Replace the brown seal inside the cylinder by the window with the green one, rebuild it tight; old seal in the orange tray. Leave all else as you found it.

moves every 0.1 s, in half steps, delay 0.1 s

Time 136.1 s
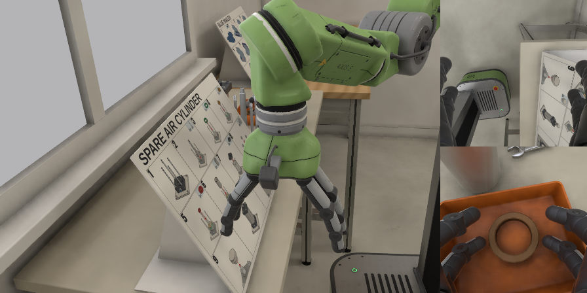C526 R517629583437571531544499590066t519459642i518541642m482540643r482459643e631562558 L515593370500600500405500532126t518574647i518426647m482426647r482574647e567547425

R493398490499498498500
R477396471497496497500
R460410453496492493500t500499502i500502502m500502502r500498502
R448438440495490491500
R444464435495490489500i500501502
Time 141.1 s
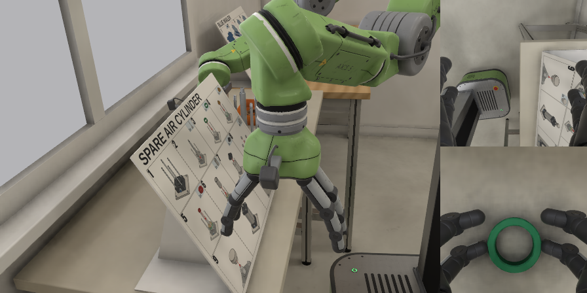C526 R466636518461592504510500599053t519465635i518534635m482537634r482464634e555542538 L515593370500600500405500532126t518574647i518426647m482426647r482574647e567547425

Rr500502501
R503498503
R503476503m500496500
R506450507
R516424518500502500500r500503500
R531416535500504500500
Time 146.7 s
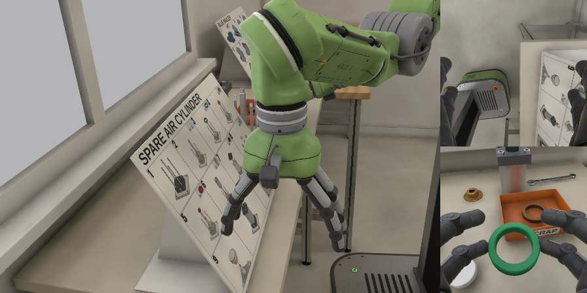C526 R540610557415535539542500591053t519465635i518534635m482535635r482465635e639559588 L515593370500600500405500532126t518574647i518426647m482426647r482574647e566547425

R456418448501494502500
R453422445500494500500
R450428441500494500500
R445436437498492501500
R441448432499492502500m500496499
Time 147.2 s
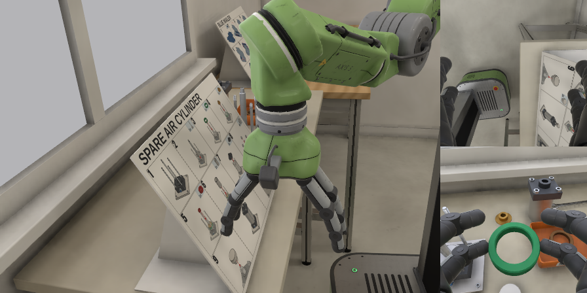C526 R528590542413535535537499593053t519465635i518534635m482535635r482465635e633560580 L515593370500600500405500532126t518574647i518426647m482426647r482574647e566547425

R437458426501492502500
R436470423500492500500
R436480421500490500500
R442490429498490501500
R453496445498492501500
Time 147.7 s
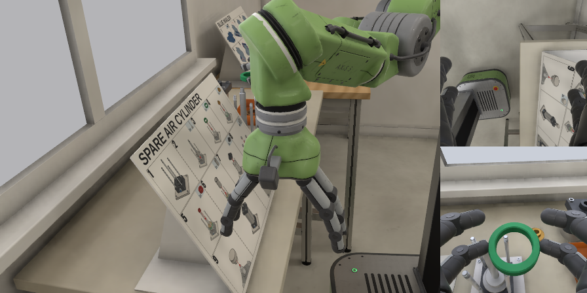C526 R510582522410534529530499595053t519465635i518534635m482535634r482465635e619564563 L514593370500600500405500532126t518574647i518426647m482426647r482574647e567547425

R471500465
R489500484
hold
hold
Rr500503500
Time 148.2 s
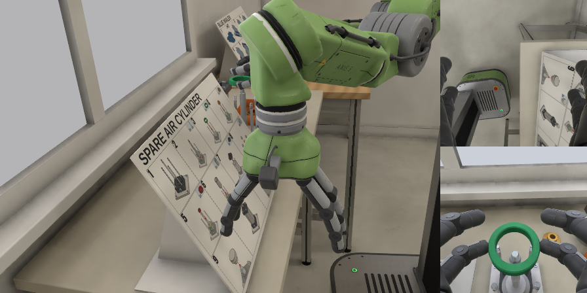C526 R505582515410534526528500596053t519465635i518534635m482535634r482465635e613564556 L515593370500600500405500532126t518574647i518426647m482426647r482574647e567547425

hold
R501502502
R501522502499500498500
R502546501
R503574503499500496500r500504499
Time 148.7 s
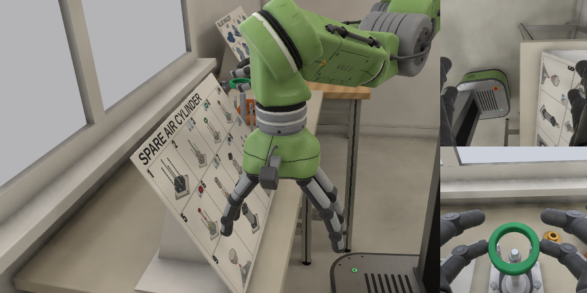C526 R505585515410535526528500596054t519465635i518534635m482535634r482465635e613564556 L515593370500600500405500532126t518574647i518426647m482426647r482574647e567547425

R502594501499498496500
R503606503499498496500
R502604501499500496500
R502588501499500496500
R502568501499498496500
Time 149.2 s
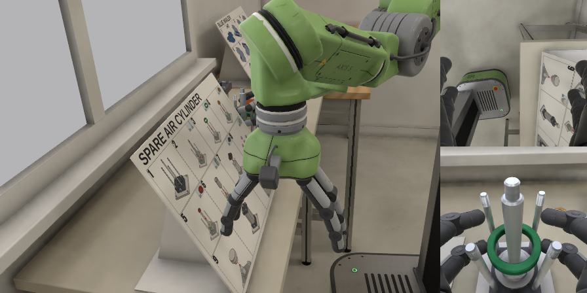C526 R505610515411537526528499596054t519465635i518534635m482536635r482464635e612568555 L515593370500600500405500532126t518574647i518426647m482426647r482574647e567547425

R502544501499498496500r500506499
R502524501
R502514501
R502512501m500494499
R502512501r500507498
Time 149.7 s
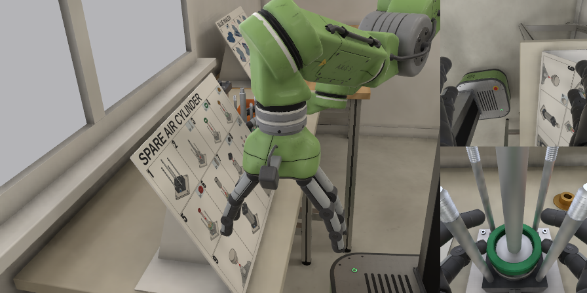C526 R505619515412539525527499596053t519465635i518534635m482537635r482464635e610569553 L515593370500600500405500532126t518574647i518426647m482426647r482574647e567547425

R502512501m500493499
R502510501
R502506501m500492499
Rr500508499
R503500503t500499501i500503503m500494502r500505502
R501498504t500495508i500507509m500498510r500501510
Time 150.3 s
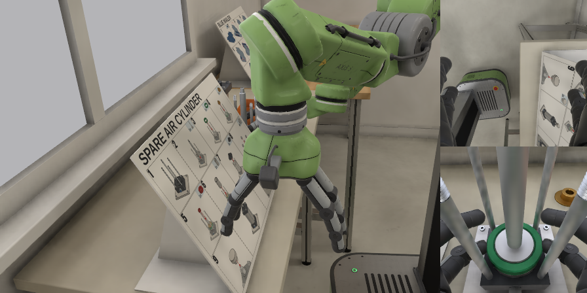C526 R505621515412539525527499596053t519465635i518534635m482537635r482464634e609570552 L515593370500600500405500532126t518574647i518426647m482426647r482574647e567547425

Rt500494508m500499510r500500510
R501500502m500500509r500500509
Rm500500504r500500504
Rm500502500r500499501
Rm500503497r500497498
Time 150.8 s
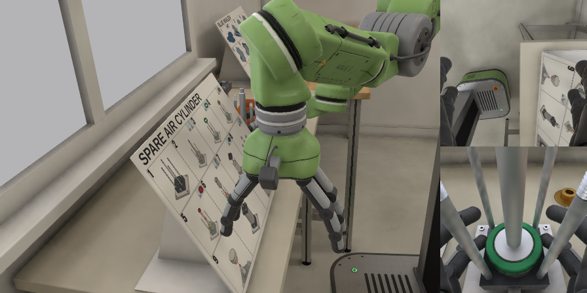C526 R505621515412539525527499596067t519459643i518542643m482538647r482462646e609570553 L514593370500600500405500532126t518574647i518426647m482426647r482574647e567547425

Rr500497497
hold
hold
R501472502
R501442502
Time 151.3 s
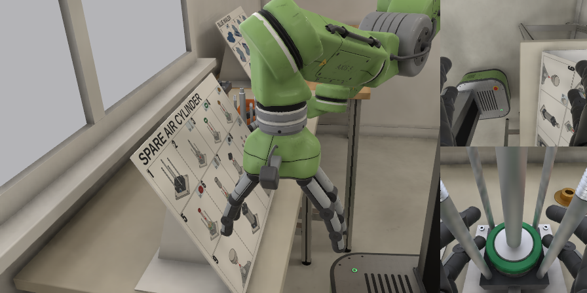C526 R505621515412539525527499596067t519459643i518542643m482541644r482459644e609570553 L515593370500600500405500532126t518574647i518426647m482426647r482574647e567547425

R502412501
R502396501
R502384501
R501384502
R496390507501502502500
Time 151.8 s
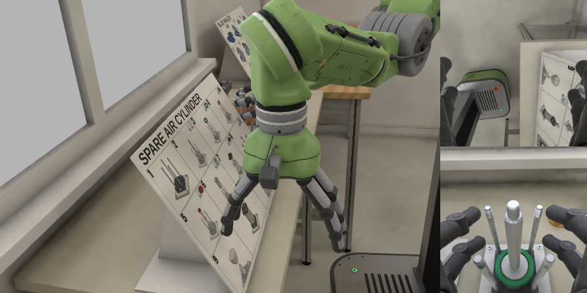C526 R505600515412540525527499596067t519459643i518542643m482541644r482459644e613566556 L515593370500600500405500532126t518574647i518426647m482426647r482574647e567547425

R490402517t500502497i500497496m500498496r500502496
R476432540501504502500t500506492i500492489m500493489r500508489
R461466561501506504500t500512488i500489488m500489488r500511488
R452494574501506504500i500491492m500490492r500510492
R451512576501506504500t499506495i500497496m500497496r500503496
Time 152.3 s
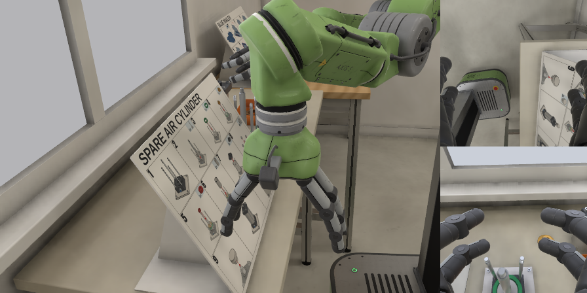C526 R500579522412539527529499596051t519466635i518533634m482533634r482467634e613563557 L515593370500600500405500532126t518574647i518426647m482426647r482574647e567547425

R452534574i500497499m500498499r500502499
R455554569501504504500t500500504i500495498m500495498r500505498
R462578563501504504500t500501505i500486495m500486495r500514495
R468592555499504504500t500497501i500500501m500499500r500501500
R469600552t500501497i500504502m500504502r500496502
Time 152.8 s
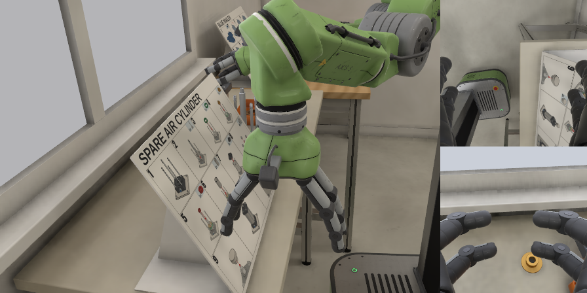C526 R487589540412536531533499594036t518472634i518523629m482523629r482476629e611565557 L515593370500600500405500532126t518574647i518426647m482426647r482574647e567547425

R469602551501502502500t500501496
R471602550501502502500
R475600544499502502500m500501500
R484590530
R494572514500500500500
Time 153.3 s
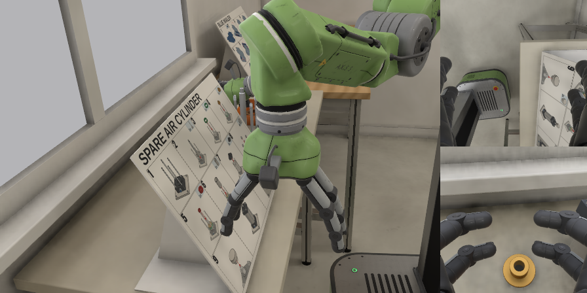C526 R479615553412534533535500594039t518472631i518527631m482527631r482473631e604570555 L515593370500600500405500532126t518574647i518426647m482426647r482574647e567547425

R502542506
hold
hold
hold
R500514500
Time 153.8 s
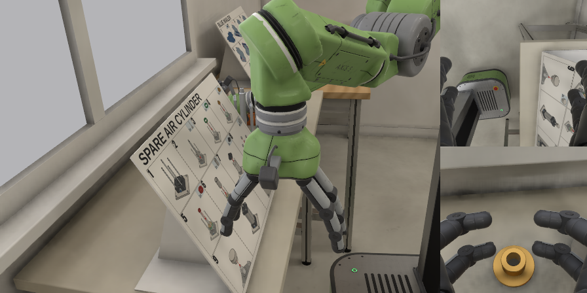C526 R478624555412534534536500593039t518472631i518527631m482527631r482473631e600571555 L515593370500600500405500532126t518574647i518426647m482426647r482574647e567547425

R500530500
R502538499
R502534501
R502522501
hold
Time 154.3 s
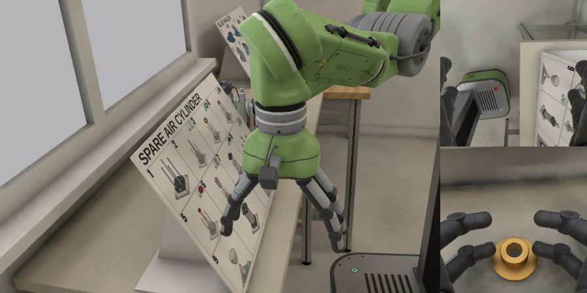C526 R478631554412534533535499594039t518472631i518527631m482527631r482473631e597572554 L514593370500600500405500532126t518574647i518426647m482426647r482574647e567547425

hold
Rt500504500i500497500m500497500r500503500
Rt500506500i500495500m500495500r500505500
Ri500495500m500495500r500505500
Ri500495500m500495500r500505500
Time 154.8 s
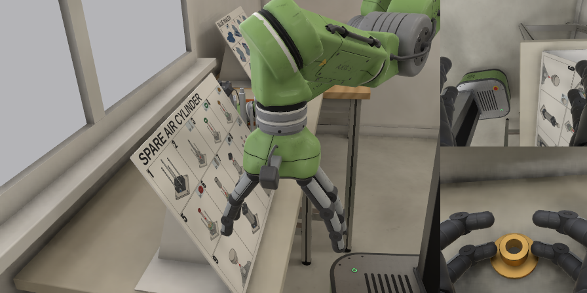C526 R478632554412534533535500594033t518476631i518525631m482525631r482475631e597572553 L515593370500600500405500532126t518574647i518426647m482426647r482574647e567547425

Rt500502500i500495500m500495500r500505500
Rt500502500m500500499r500500499
Rt500503500i500498500m500500499r500500499
Rt500500499i500498499m500495498r500505498
Rt500503498i500492496m500489496r500511496
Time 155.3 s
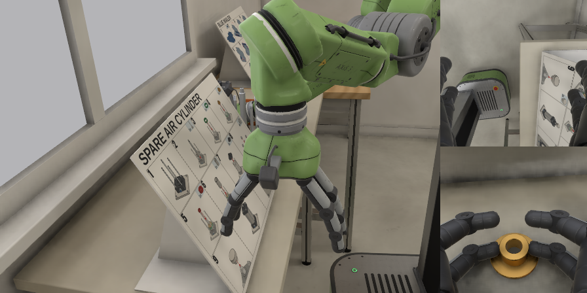C526 R478632554412534533535500594022t518480631i518519631m482523631r482477631e597572553 L515593370500600500405500532126t518574647i518426647m482426647r482574647e567547425

Rt500506495i500486492m500483492r500517492
Rt500507496i500487493m500482491r500518491
Rt500504498i500494497m500484492r500516492
Rt500496504i500512506m500498500r500502500
Ri500513507m500497500r500503500
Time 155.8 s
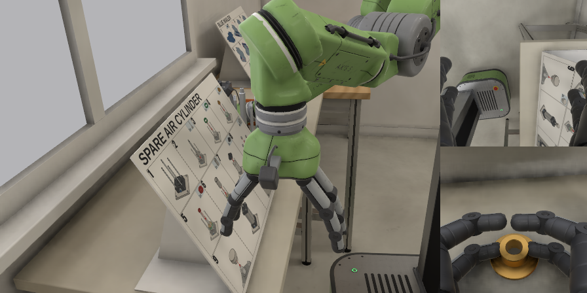C526 R478632554412534533535500594002t518487626i518505623m482521630r482479630e597572553 L515593370500600500405500532126t518574647i518426647m482426647r482574647e567547425

hold
Rm500495499
Ri500502501r500505499
R502494501m500494498r500506499
R502476501m500493498r500507499
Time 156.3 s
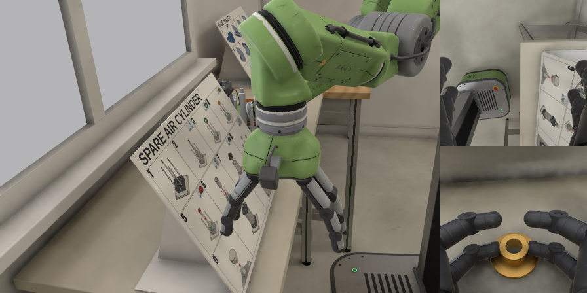C526 R478632554412534533535500594020t518482630i518518630m482522632r482478631e597572553 L515593370500600500405500532126t518574647i518426647m482426647r482574647e567547425

R502450499
R505420495m500492498r500508498
R511402488r500508497
R518398476m500491497r500509496
R526400466501498502500m500491496
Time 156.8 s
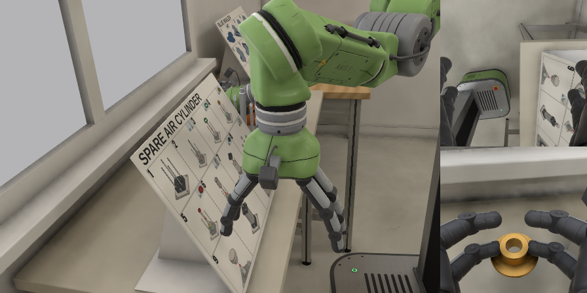C526 R479615553412535533535500594021t518482630i518518631m482521632r482479633e603570555 L515593370500600500405500532126t518574647i518426647m482426647r482574647e567547425

R528402459m500490496r500509495
R528402459500498500500m500490495r500510495
R528402459500496500500m500489495
R530404458r500510495
R534410453501498502500m500489495r500511495
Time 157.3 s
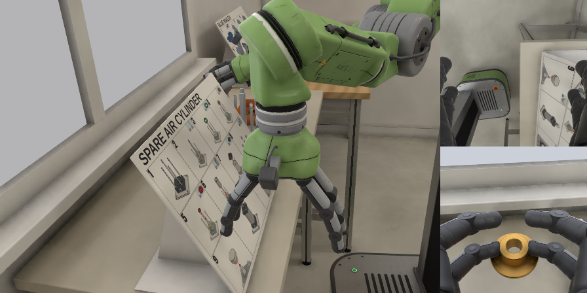C526 R486591542411535531533500595021t518482630i518518631m482521632r482479632e611566557 L514593370500600500405500532126t518574647i518426647m482426647r482574647e567547425

R540418443501498502500m500488494
R549440430500496500500r500511494
R555462422500496500500r500512494
R556486420500496500500m500487493
R550504427500496500500r500513494
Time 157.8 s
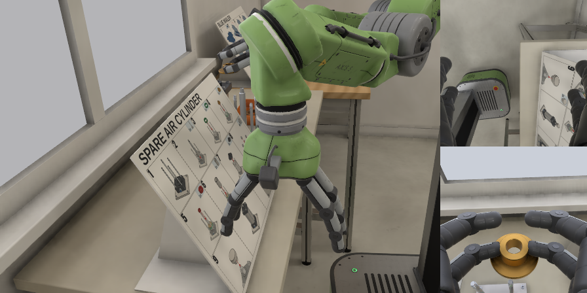C526 R498575525410534528530499596021t518482630i518518631m482521632r482479631e613563557 L515593370500600500405500532126t518574647i518426647m482426647r482574647e567547425

R535524448
R520538474499498502500m500486493
R508530491r500514493
hold
Rm500485493
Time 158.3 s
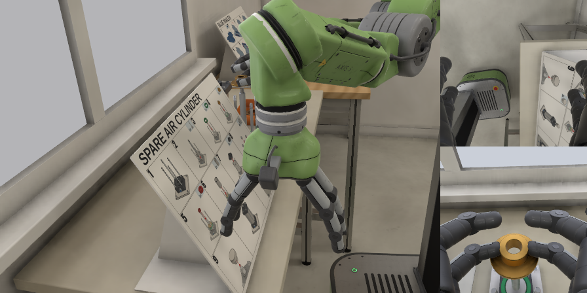C526 R504581515410534526528500596021t518482630i518518631m482521631r482479631e613564556 L514593370500600500405500532126t518574647i518426647m482426647r482574647e567547425

Rr500515493
Rm500485492
R502508501m500484492
R502528501502500501500r500516493
R503540503503500503500
R502536501r500516492
R502540501m500483491r500517492
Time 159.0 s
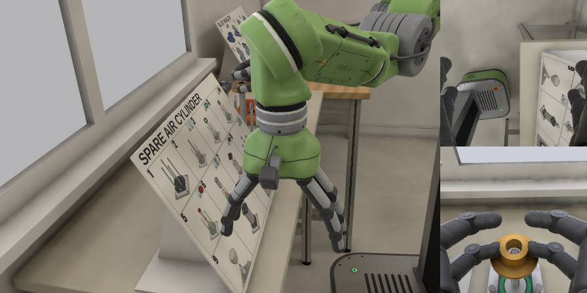C526 R504586515409533526528499596021t518482630i518518631m482521631r482479631e613565556 L515593370500600500405500532126t518574647i518426647m482426647r482574647e567547425

R502558501
R503576503m500482491
R502588501r500518492
R502588501
R502578501r500518491
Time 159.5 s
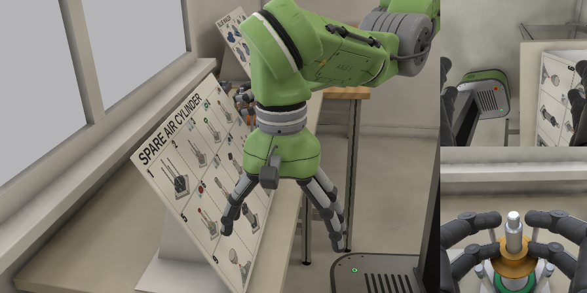C526 R504603515409532527528499596021t518482630i518518631m482521631r482479631e612568555 L515593370500600500405500532126t518574647i518426647m482426647r482574647e567547425

R502558501m500481490
R502532501r500519491
R502514501t500494500i500506500m500487491r500513492
Rt500492500i500508500m500490492r500510493
Rm500491492r500509493
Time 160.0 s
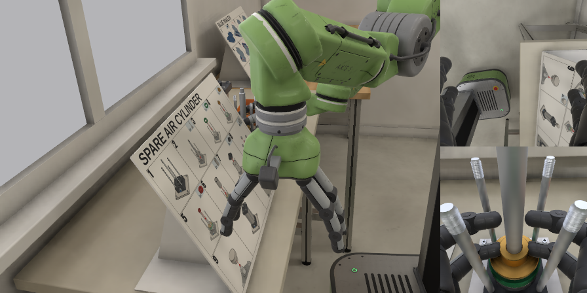C526 R503616515409532527528499596023t518480630i518520631m482521631r482480631e610570553 L515593370500600500405500532126t518574647i518426647m482426647r482574647e567547425

Rm500491494r500507494
Rm500492495r500507495
Rm500493496r500506496
Rm500494497r500505497
Rm500495498r500504498
Rm500496498r500503498
Rm500497499r500502499
hold
Rm500498500r500501500
Rm500499500r500500501
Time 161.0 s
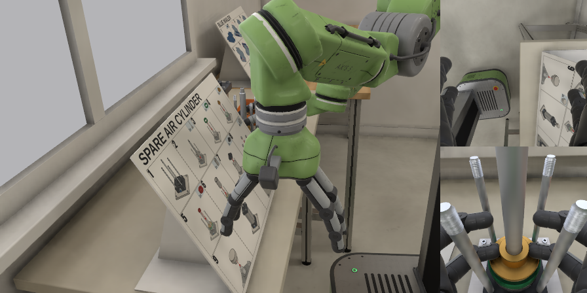C526 R503616515409532526528499596037t518474630i518526631m482522629r482478628e610570553 L515593370500600500405500532126t518574647i518426647m482426647r482574647e567547425

Rm500499500r500499501
Rm500501500
R506498500502500506500r500499500
R512496499502500516500m500501501r500498501
R518496499505500526500t500505500i500495500r500502501
R522496498509500533500t500505499i500495498m500496499r500504499
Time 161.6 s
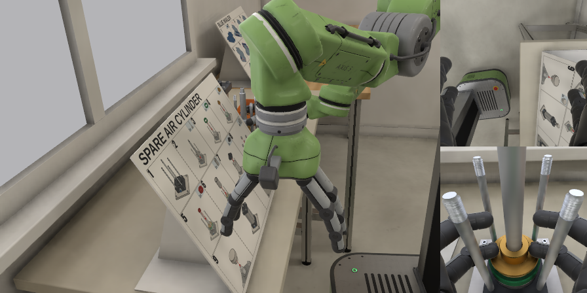C526 R505616515407526527528500596036t518474630i518526631m482524630r482476630e610570553 L515593370500600500405500532126t518574647i518426647m482426647r482574647e567547425

R520496498509500531500t500502500i500499500m500499501r500501500
R515498502t500501499i500497499m500498499r500503499
R499498513502500506500t500505498i500490497m500491497r500509497
R471500523t500510495i500483492m500484492r500516492
R458500520t500508497i500488494m500488495r500515494
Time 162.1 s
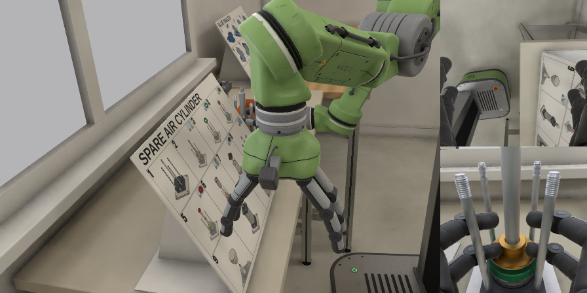C526 R507614515404509527527500596020t518481629i518517628m482518628r482479629e609572551 L515593370500600500405500532126t518574647i518426647m482426647r482574647e567547425

R466506504t500496503i500508504m500504504r500500502
R482508488m500505507
R509508479m500505508r500500503
R531504485m500502504r500499502
R531502506t500499500m500499502
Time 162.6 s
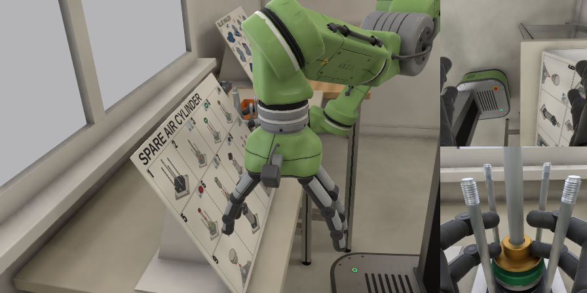C526 R505615514404509528528499596025t518479630i518521630m482525632r482479631e607571549 L514593370500600500405500532126t518574647i518426647m482426647r482574647e567547425

R508496521m500497500r500500499
R477496529m500497498
R460498522r500501499
R465500502m500498498
R495502481r500504500
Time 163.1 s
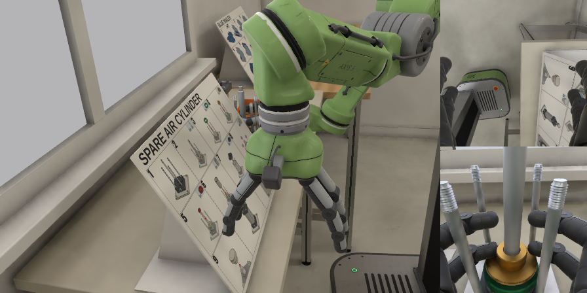C526 R502615517404508527527500596027t518478630i518522631m482522632r482476631e608572550 L515593370500600500405500532126t518574647i518426647m482426647r482574647e567547425

R532500472
R549500484r500501500
R541498505m500495497
R508496521m500494497r500499500
R471500529
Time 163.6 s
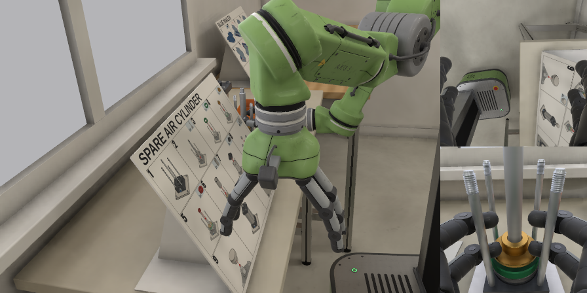C526 R508615514404509527527500596027t518479630i518522631m482522631r482478631e609572550 L515593370500600500405500532126t518574647i518426647m482426647r482574647e567547425

R456500521m500499499
R465502502m500501500
R495500483m500501501r500504499
R534500474
R551498481r500501500
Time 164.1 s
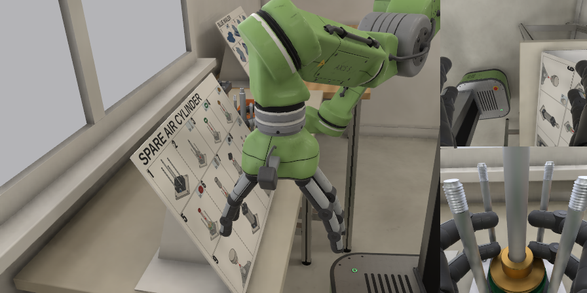C526 R502615515404509528528500596027t518479630i518522631m482524632r482478631e606571548 L514593370500600500405500532126t518574647i518426647m482426647r482574647e567547425

R540498503
R506496521m500495497
R469500530m500497498
R456500521
R467502501m500500501
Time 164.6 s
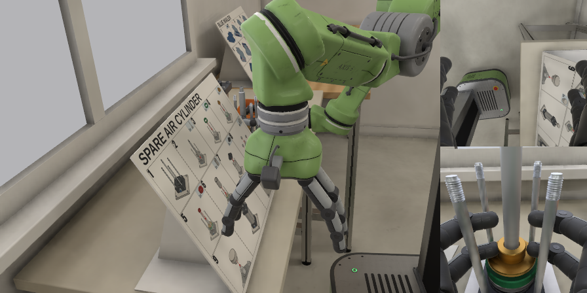C526 R504615516404509527527500596027t518479630i518522631m482521630r482476631e609572551 L515593370500600500405500532126t518574647i518426647m482426647r482574647e567547425

R497500482r500503499
R534498474
R549498484
R540500503m500496497
R508498521m500495497
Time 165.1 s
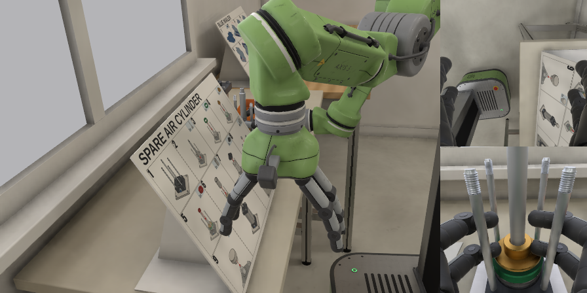C526 R507615513404509527527499596027t518479630i518522631m482524632r482479630e608572549 L514593370500600500405500532126t518574647i518426647m482426647r482574647e567547425

R469500530
R456500521m500499499
R467500501
R497500482m500501501
R534498474
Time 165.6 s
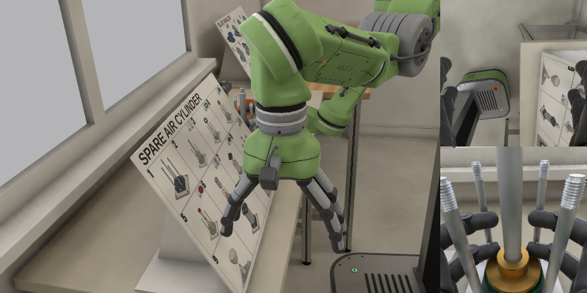C526 R501615516404509528528500596027t518479630i518522631m482521630r482478631e607572549 L514593370500600500405500532126t518574647i518426647m482426647r482574647e567547425

R546498481
R533498499m500495498
R511496509m500494497
R501500510m500496498
hold
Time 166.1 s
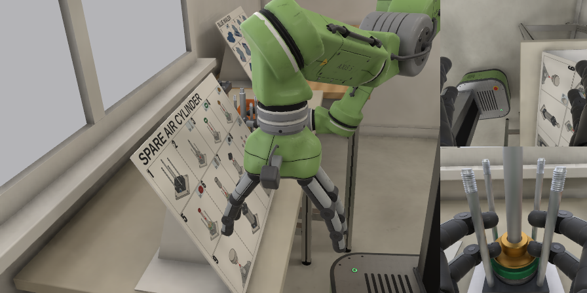C526 R508615514404509527527499596027t518478630i518522631m482521630r482479630e609572550 L515593370500600500405500532126t518574647i518426647m482426647r482574647e567547425

Rm500499500
Rm500501500
R505498503m500501501
R508496506
R498498513
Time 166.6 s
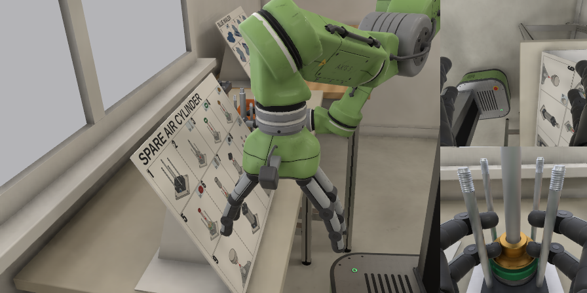C526 R508615515404509527527499596027t518479630i518522631m482521630r482479630e609572550 L515593370500600500405500532126t518574647i518426647m482426647r482574647e567547425

R471498521
R457500518r500501500
R467500501
R497502482r500503500
R534498474
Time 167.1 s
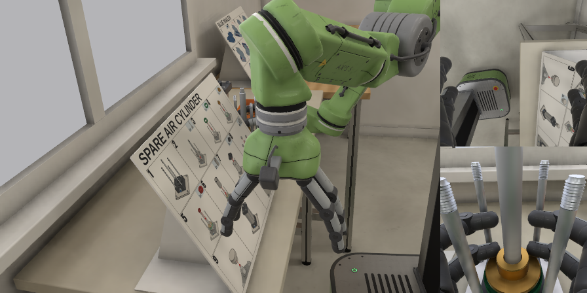C526 R501615516404509528528500596027t518479630i518522631m482521631r482478631e606572549 L514593370500600500405500532126t518574647i518426647m482426647r482574647e567547425

R549500484
R538498504m500495497
R506498521m500495497
R471500529
R456500521
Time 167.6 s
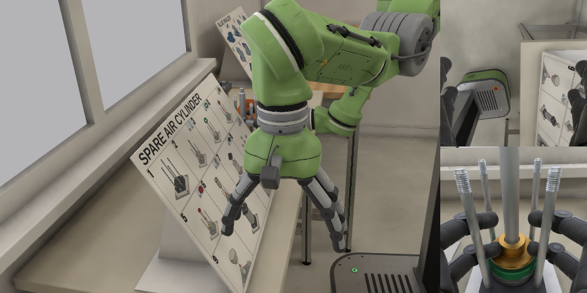C526 R507615515404509527527500596027t518478630i518522631m482521630r482477631e609572551 L515593370500600500405500532126t518574647i518426647m482426647r482574647e567547425

R465500502m500500501
R497500482r500503499
R534498474
R551500483
R540498503m500495497
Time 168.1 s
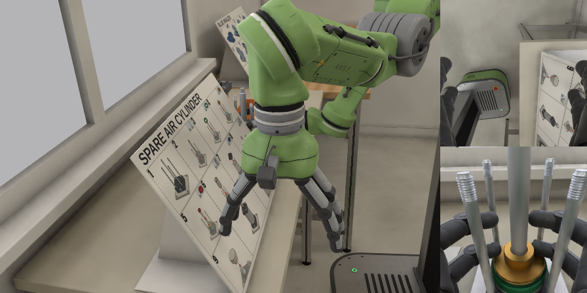C526 R505616514404509528528499596027t518479630i518522631m482526633r482479631e607572548 L514593370500600500405500532126t518574647i518426647m482426647r482574647e567547425

R506498521m500495497
R469500530
R456500521r500501500
R467500501m500501500
R497500482
